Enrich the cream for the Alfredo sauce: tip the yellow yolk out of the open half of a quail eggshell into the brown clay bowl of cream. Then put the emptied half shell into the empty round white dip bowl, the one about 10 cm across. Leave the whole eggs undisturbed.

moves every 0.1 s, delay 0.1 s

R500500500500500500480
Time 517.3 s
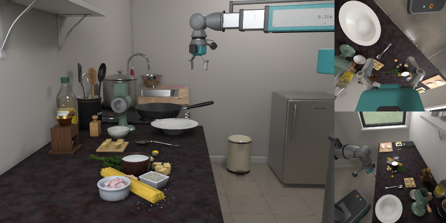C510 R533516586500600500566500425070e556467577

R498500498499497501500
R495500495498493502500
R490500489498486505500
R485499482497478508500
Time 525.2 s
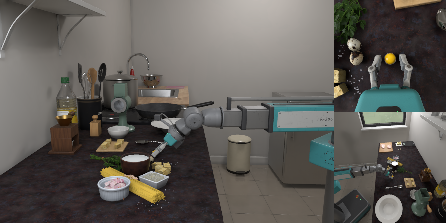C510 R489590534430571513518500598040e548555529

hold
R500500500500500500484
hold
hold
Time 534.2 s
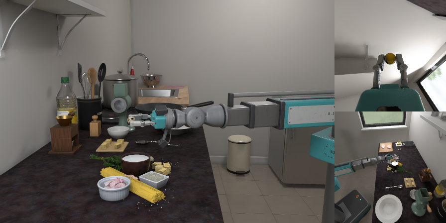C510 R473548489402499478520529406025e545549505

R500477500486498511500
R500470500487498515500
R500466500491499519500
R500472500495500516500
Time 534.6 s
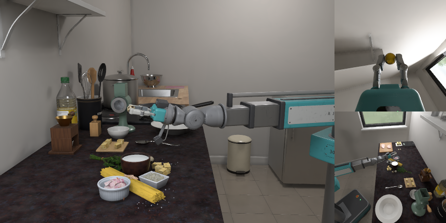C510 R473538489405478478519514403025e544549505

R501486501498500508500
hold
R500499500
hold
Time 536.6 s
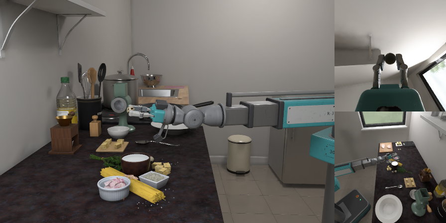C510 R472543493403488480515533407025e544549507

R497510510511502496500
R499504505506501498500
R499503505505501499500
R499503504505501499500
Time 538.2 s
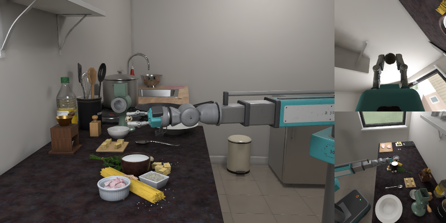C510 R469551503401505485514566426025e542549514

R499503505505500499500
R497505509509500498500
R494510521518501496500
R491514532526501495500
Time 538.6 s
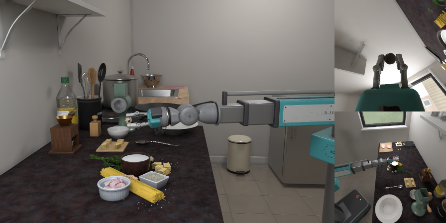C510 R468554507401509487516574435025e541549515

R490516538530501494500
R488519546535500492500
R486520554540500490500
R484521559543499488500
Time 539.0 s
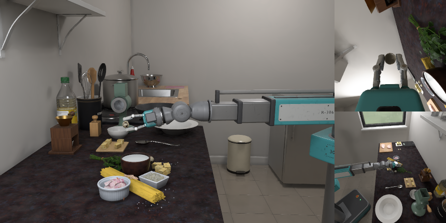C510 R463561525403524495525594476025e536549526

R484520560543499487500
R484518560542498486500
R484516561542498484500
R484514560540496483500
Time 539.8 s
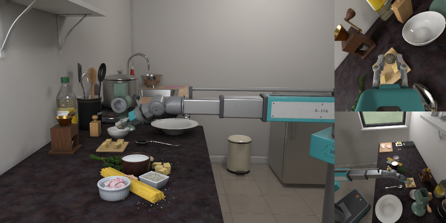C510 R450574576419551531553539575025e515549555

R488504543525490486500
R491505535517492488500
R493506527509495491500
R495505518503499494500
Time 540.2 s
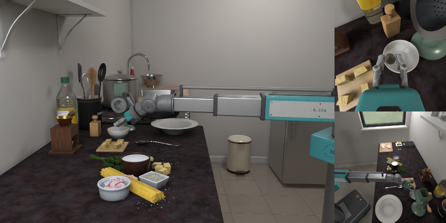C510 R445576594425556537546503589025e506549568

R497503511
hold
R500500501
hold
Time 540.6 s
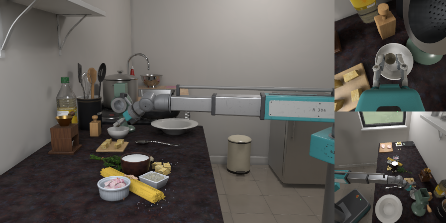C510 R444577598428558538546500589025e503549573

hold
R500502500500500500500
R500506500e500506500
R500509500e500509500
R500507500e500507500
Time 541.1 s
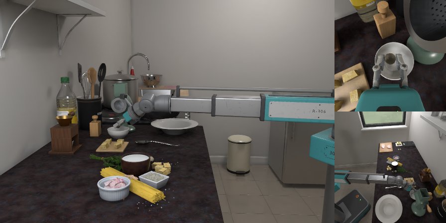C510 R444579598428558538546500589025e503550573

hold
hold
hold
R500503501499500498500
R500507502498500495500
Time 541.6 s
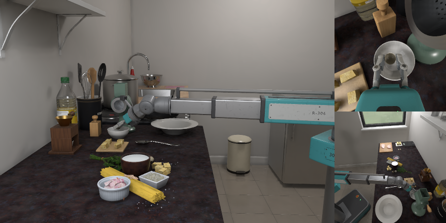C510 R444580598428558537546500589025e503552573

R499512503496500492500
R500515502494500489500
R500514502495500490500
R500509501497500493500
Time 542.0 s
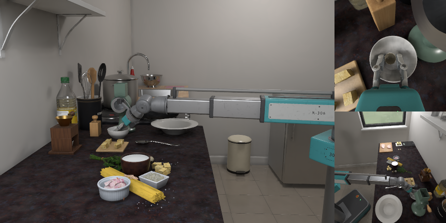C510 R444585599436569533546500589025e500552575

R500504500498500497500
R500501500499500499506
hold
hold
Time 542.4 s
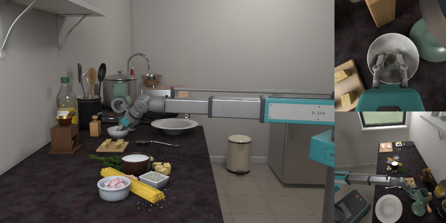C510 R444587599439572532546500589027e498552577

hold
hold
hold
R500494500502500504500
R501487500505500509500
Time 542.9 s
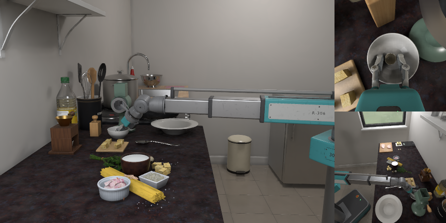C510 R444587599438572532546500589031e498552577

R502482499506500512500
R504480497507500513509
R511482494506500511500
R521487489504500508538
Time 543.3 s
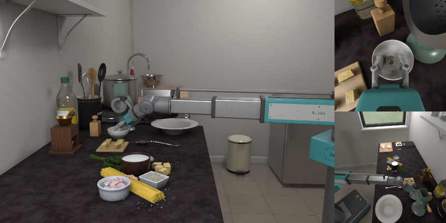C510 R445580598427557538546500589034e503552574

R530493485
R534497482
R533500483
R528502486499500499500
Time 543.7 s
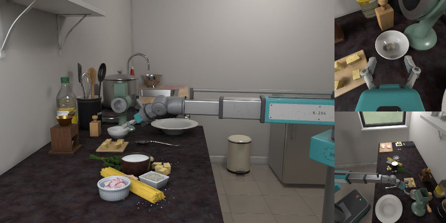C510 R458577591425553539546500589065e517552567

R519503491
R510501494
R504500497
hold
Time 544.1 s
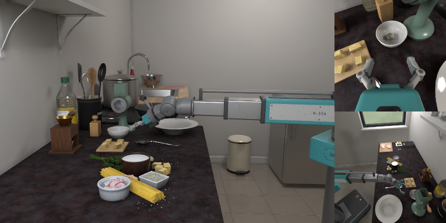C510 R465578588425554539546500589070e526552563

hold
hold
hold
hold
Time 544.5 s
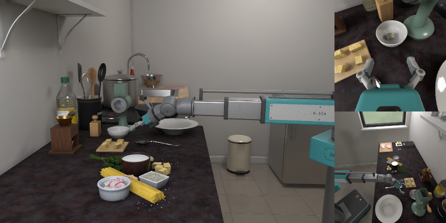C510 R465578588425554539546500589070e526552563

hold
hold
hold
hold
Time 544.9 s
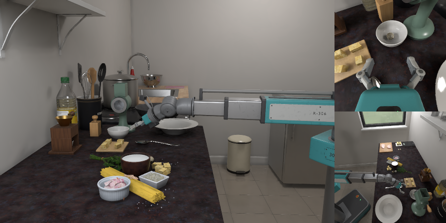C510 R465578588425554539546500589070e526552563

done
